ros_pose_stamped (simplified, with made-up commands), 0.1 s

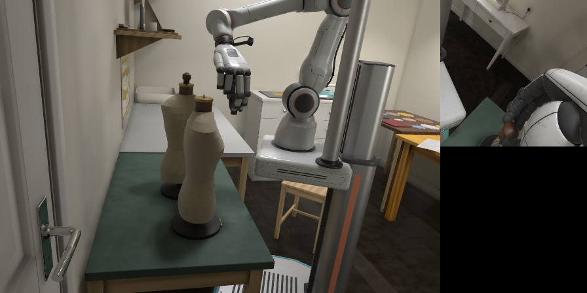R 277 174 398, 0 0 -100, -54 84 0, 21, tips 22 45 176, 34 86 177, 9 87 178, -14 61 80, -31 60 72. Base. Camera 110 1240 608, 18 -93 -32, -97 -21 8
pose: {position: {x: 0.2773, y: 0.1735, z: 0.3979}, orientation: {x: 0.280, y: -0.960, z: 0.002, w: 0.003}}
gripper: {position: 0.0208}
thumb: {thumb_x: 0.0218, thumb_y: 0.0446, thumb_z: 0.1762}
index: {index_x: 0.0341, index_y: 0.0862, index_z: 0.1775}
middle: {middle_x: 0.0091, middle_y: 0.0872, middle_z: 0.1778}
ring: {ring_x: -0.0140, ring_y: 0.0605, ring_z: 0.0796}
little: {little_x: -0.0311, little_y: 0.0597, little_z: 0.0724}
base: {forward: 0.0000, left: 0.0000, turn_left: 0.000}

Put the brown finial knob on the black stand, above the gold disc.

pose: {position: {x: 0.2772, y: 0.1732, z: 0.3980}, orientation: {x: 0.280, y: -0.960, z: 0.001, w: 0.002}}
gripper: {position: 0.0058}
thumb: {thumb_x: 0.0257, thumb_y: 0.0823, thumb_z: 0.1612}
index: {index_x: 0.0308, index_y: 0.0684, index_z: 0.1707}
middle: {middle_x: 0.0079, middle_y: 0.0672, middle_z: 0.1687}
ring: {ring_x: -0.0142, ring_y: 0.0606, ring_z: 0.0795}
little: {little_x: -0.0304, little_y: 0.0594, little_z: 0.0724}
base: {forward: 0.0176, left: 0.0240, turn_left: 0.000}
